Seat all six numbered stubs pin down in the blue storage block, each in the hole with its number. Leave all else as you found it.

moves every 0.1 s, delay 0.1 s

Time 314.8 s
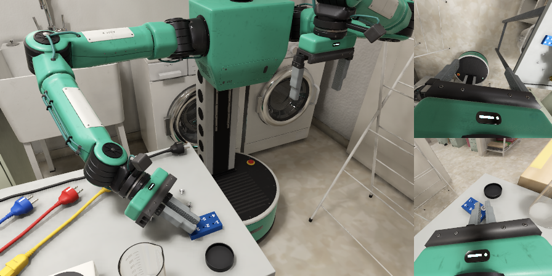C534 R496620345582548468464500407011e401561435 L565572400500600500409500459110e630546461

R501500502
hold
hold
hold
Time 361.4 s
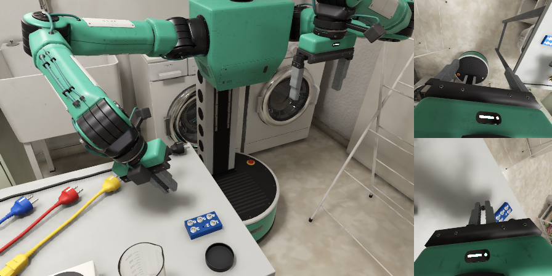C534 R482617369547587515588455487011e404549434 L565572400500600500409500459110e630546461

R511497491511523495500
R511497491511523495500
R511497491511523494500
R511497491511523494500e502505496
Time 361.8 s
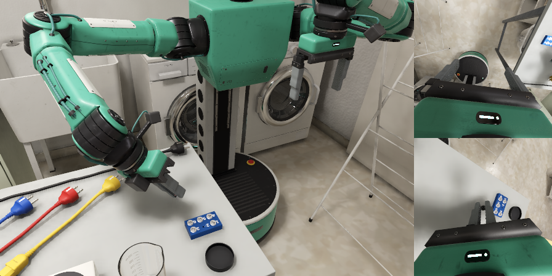C534 R487616364558580512573454450011e405549433 L565572400500600500409500459110e630546461

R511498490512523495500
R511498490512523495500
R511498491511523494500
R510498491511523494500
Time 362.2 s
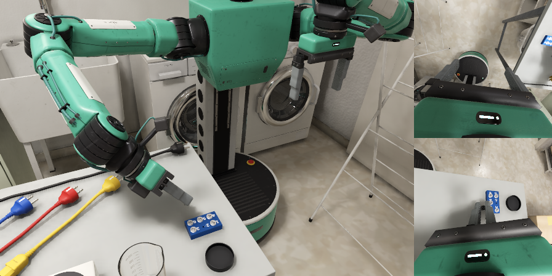C534 R492616358568573502542463417011e405550433 L565572400500600500409500459110e630546461

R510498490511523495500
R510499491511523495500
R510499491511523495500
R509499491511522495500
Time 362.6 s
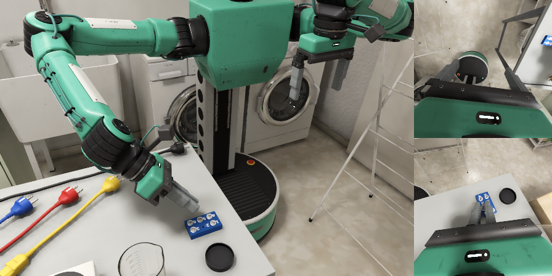C534 R497616354573568489507477403011e406549432 L565572400500600500409500459110e630546461

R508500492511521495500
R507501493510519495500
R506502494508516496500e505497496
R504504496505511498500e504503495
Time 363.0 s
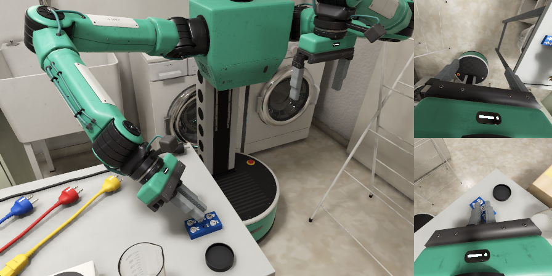C534 R500616349572565477475494403011e408545431 L565572400500600500409500459110e630546461

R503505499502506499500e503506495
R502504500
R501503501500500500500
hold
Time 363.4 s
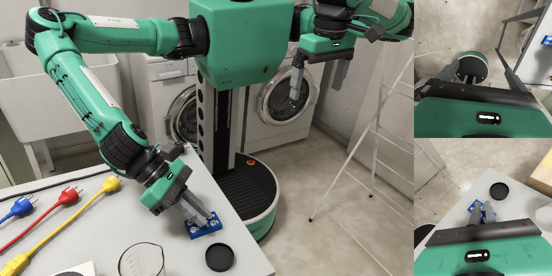C534 R501619348571565472464499407011e409546430 L565572400500600500409500459110e630546461

hold
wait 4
R501502501
R501504501
R501503501
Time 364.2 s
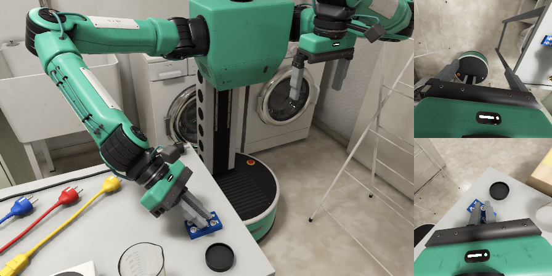C534 R501620348571565473464499407011e409547430 L565572400500600500409500459110e630546461

hold
hold
hold
R500499502
R500500502
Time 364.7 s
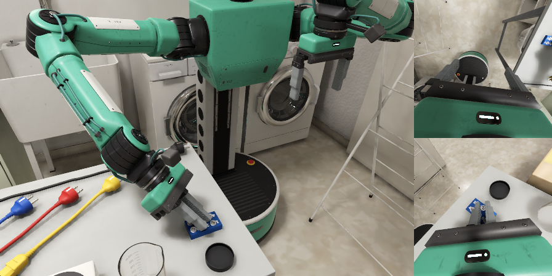C534 R501621348571565472464499407011e409547429 L565572400500600500409500459110e630546461

R501501501
hold
hold
R500499502
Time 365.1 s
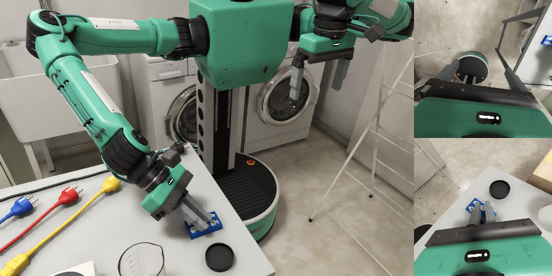C534 R502622348571565472464499407011e409548429 L565572400500600500409500459110e630546461

hold
hold
hold
hold
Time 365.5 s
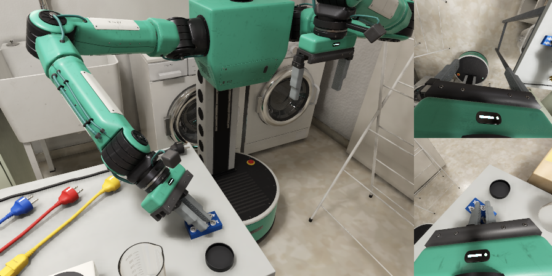C534 R501622348571565472464499407011e409548429 L565572400500600500409500459110e630546461

R501498501500500500510
R501498501500500500506
hold
hold
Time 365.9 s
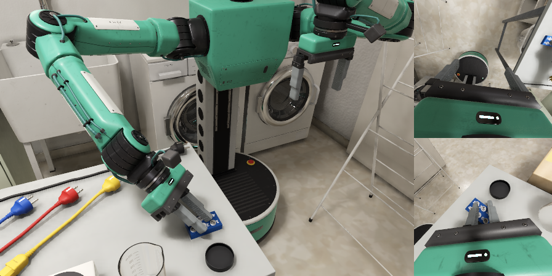C534 R502622348571565473464499407021e409548429 L565572400500600500409500459110e630546461

R500499502
hold
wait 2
R500487501
R499474502500500501526
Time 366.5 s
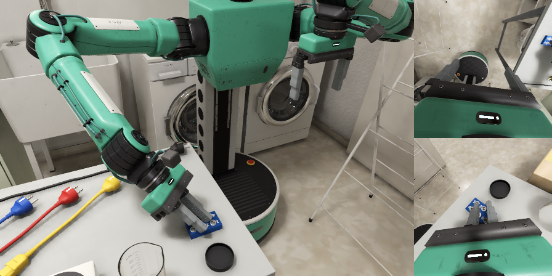C534 R501622348571565473464500407017e409548429 L565572400500600500409500459110e630546461

R496463504502500506500
R493459505504500511540e508468505
R492464505506501515537e513467503
R491474505506501517540e519465500
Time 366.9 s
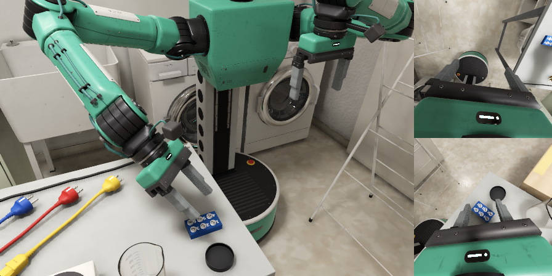C534 R499606349564573475464500407069e410538432 L565572400500600500409500459110e630546461

R492481504505500515522e522468497
R495487503505500512512e521475496
R497493502504500509500e517484495
R499496502502500506500
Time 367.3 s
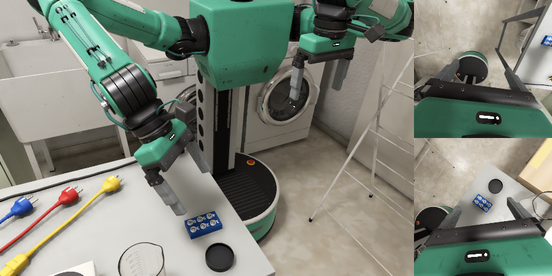C534 R496599350547586481464500407110e417525433 L565572400500600500409500459110e630546461

hold
R500498501500500501500
hold
hold
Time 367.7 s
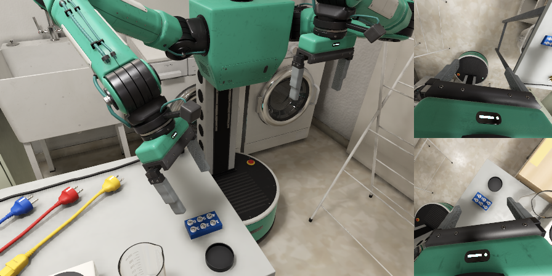C534 R496599350544588483464500407110e420522432 L565572400500600500409500459110e630546461

hold
hold
hold
hold
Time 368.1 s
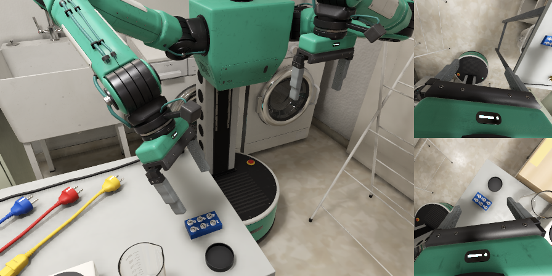C534 R496599350544588483464500407110e420522432 L565572400500600500409500459110e630546461

hold
hold
hold
hold
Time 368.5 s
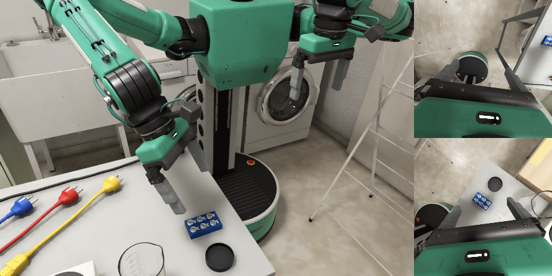C534 R496599350544588483464500407110e420522432 L565572400500600500409500459110e630546461

done
